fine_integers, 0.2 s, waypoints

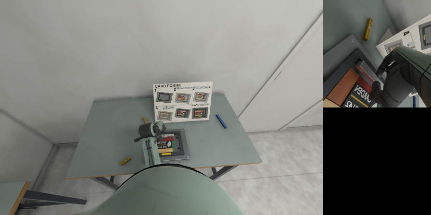R 499 81 52, -4 -42 -91, 97 21 -15, 3, tips 23 39 129, 25 69 131, 8 54 76, -13 51 67. Base. Head 10 50. Camera 106 14 826, 63 11 -77, 17 -99 0
49910,8057,5196,17597,22617,-5340,334,2263,3901,12882,2528,6912,13078,799,5376,7597,-1336,5129,6737,0,0,0,1695,8734

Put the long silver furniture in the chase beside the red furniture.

49869,8111,4875,17608,22689,-5252,0,2318,4725,12534,2637,6089,12644,800,5303,7658,-1332,5052,6789,-52,0,4,1639,8734
